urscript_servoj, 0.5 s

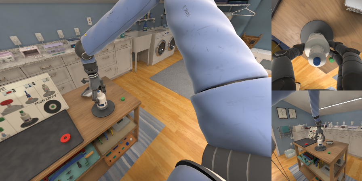R joints 124 14 -133 107 -49 23 -153, 737 -33 905, 0 0 -100, 87 -49 0, 65, tips 0 -45 176, 15 43 178, -15 43 178. Torso joints 605. Camera 134 -39 1430, 69 -32 -65, -42 -91 0
servoj([2.1698, 0.2482, -2.3249, 1.8598, -0.8613, 0.3974, -2.6726])
rq_move(146)
set_thumb([0.000, -0.045, 0.176])
set_index([0.015, 0.043, 0.178])
set_middle([-0.015, 0.043, 0.178])
set_torso([0.605])

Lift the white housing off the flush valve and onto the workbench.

servoj([2.1949, 0.2502, -2.3200, 1.8621, -0.8687, 0.4230, -2.7487])
rq_move(170)
set_thumb([0.000, -0.012, 0.167])
set_index([0.015, 0.018, 0.173])
set_middle([-0.015, 0.018, 0.173])
